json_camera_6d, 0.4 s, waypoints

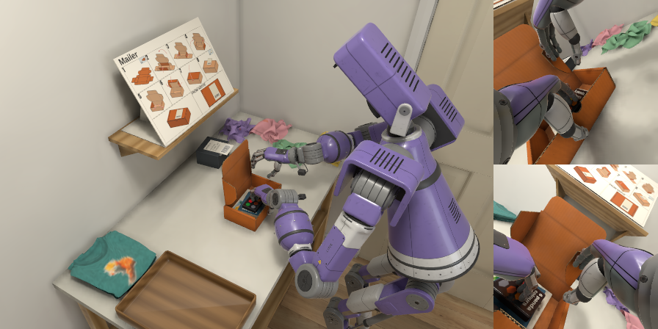R 58 21 1483, -46 57 68, -82 -56 -9, 58, tips 15 9 125, 22 81 125, 4 84 125, -13 85 121. L 66 155 1460, -12 62 77, 46 73 -51, 60, tips 15 -9 125, 22 -84 125, 4 -85 125, -12 -85 122. Base. Camera 1875, 1 -77 -64
{"right": {"position": [0.058, 0.021, 1.483], "rotation": [-0.329, 0.600, -0.729, -0.822, -0.562, -0.091], "gripper": 0.058, "thumb": [0.015, 0.009, 0.125], "index": [0.022, 0.081, 0.125], "middle": [0.004, 0.084, 0.125], "ring": [-0.013, 0.085, 0.121]}, "left": {"position": [0.066, 0.155, 1.460], "rotation": [0.878, -0.297, 0.376, 0.464, 0.726, -0.508], "gripper": 0.060, "thumb": [0.015, -0.009, 0.125], "index": [0.022, -0.084, 0.125], "middle": [0.004, -0.085, 0.125], "ring": [-0.012, -0.085, 0.122]}, "base": [0.000, 0.000, 0.000]}

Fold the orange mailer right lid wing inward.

{"right": {"position": [0.035, 0.023, 1.482], "rotation": [-0.345, 0.597, -0.725, -0.791, -0.601, -0.119], "gripper": 0.060, "thumb": [0.015, 0.010, 0.125], "index": [0.022, 0.086, 0.126], "middle": [0.004, 0.084, 0.125], "ring": [-0.013, 0.085, 0.122]}, "left": {"position": [0.067, 0.161, 1.464], "rotation": [0.878, -0.301, 0.373, 0.467, 0.709, -0.528], "gripper": 0.060, "thumb": [0.015, -0.009, 0.125], "index": [0.022, -0.084, 0.125], "middle": [0.004, -0.084, 0.126], "ring": [-0.012, -0.085, 0.122]}, "base": [0.000, 0.000, 0.000]}
